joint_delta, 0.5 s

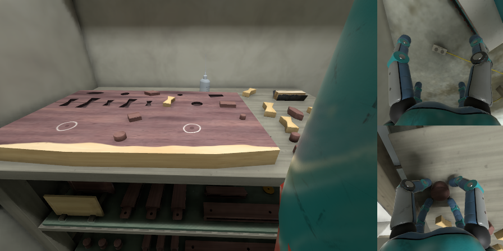R joints -60 24 62 117 65 -97 -30, -76 -614 823, -1 0 -100, 96 -28 -1, 49, tips 0 -31 123, 31 0 123, 0 32 123, -32 0 123. L joints -11 32 -55 56 -162 23 -49, 44 375 378, 0 0 -100, 0 -100 0, 126, tips 0 73 123, 73 0 123, 0 -73 123, -73 0 123. Torso joints 423. Base. Head -52 30. Camera 131 -71 1040, 53 -68 -50, -79 -61 0

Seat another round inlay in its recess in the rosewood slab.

R502499497500496502500479t500511500i491500500m500489500r510500500 B500500500
